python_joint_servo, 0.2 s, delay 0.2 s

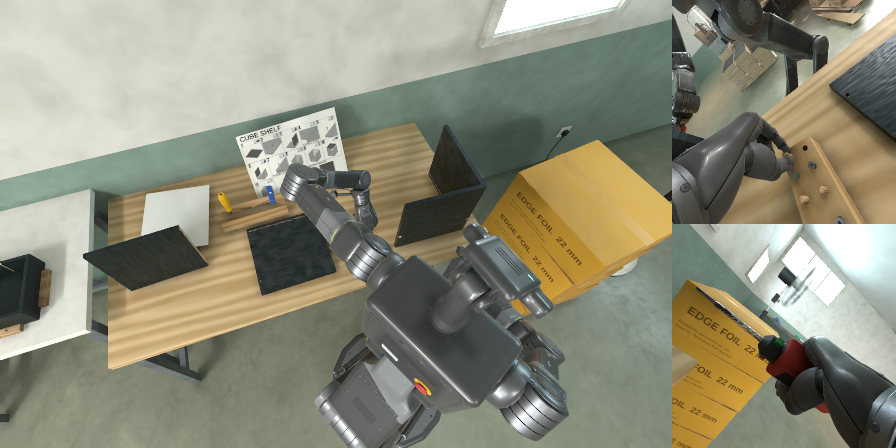R joints 42 6 -86 75 -32 -94 102, 522 -32 829, 57 -28 -77, 72 -29 63, 0, tips 16 38 119, 20 51 122, 5 44 119, -12 47 120, -28 61 109. L joints 41 83 -77 90 121 -71 -126, 235 446 821, -1 0 -100, 44 90 0, 0, tips 15 -38 124, 16 -57 126, 6 -44 70, -10 -40 62, -22 -40 56. Torso joints 358. Base. Camera -295 1 2033, 34 38 -86, 73 -69 -2
right.servo_j([0.735, 0.108, -1.502, 1.317, -0.554, -1.636, 1.786])
right.gripper.move(0.000)
right.move_thumb(0.016, 0.038, 0.119)
right.move_index(0.020, 0.051, 0.122)
right.move_middle(0.005, 0.044, 0.119)
right.move_ring(-0.012, 0.047, 0.120)
right.move_little(-0.028, 0.061, 0.109)
left.servo_j([0.709, 1.454, -1.344, 1.574, 2.108, -1.244, -2.193])
left.gripper.move(0.000)
left.move_thumb(0.015, -0.038, 0.124)
left.move_index(0.016, -0.057, 0.126)
left.move_middle(0.006, -0.044, 0.070)
left.move_ring(-0.010, -0.040, 0.062)
left.move_little(-0.022, -0.040, 0.056)
torso.move(0.358)
base.move(0.000, 0.000, 0.000)

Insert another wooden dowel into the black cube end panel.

right.servo_j([0.735, 0.109, -1.500, 1.323, -0.551, -1.637, 1.783])
right.move_thumb(0.016, 0.066, 0.106)
right.move_index(0.019, 0.033, 0.114)
right.move_middle(0.005, 0.043, 0.119)
right.move_ring(-0.011, 0.047, 0.120)
right.move_little(-0.026, 0.059, 0.109)
left.servo_j([0.712, 1.463, -1.342, 1.585, 2.109, -1.247, -2.189])
left.move_thumb(0.015, -0.042, 0.123)
left.move_index(0.017, -0.051, 0.124)
left.move_middle(0.006, -0.044, 0.067)
left.move_ring(-0.010, -0.041, 0.060)
left.move_little(-0.021, -0.041, 0.055)
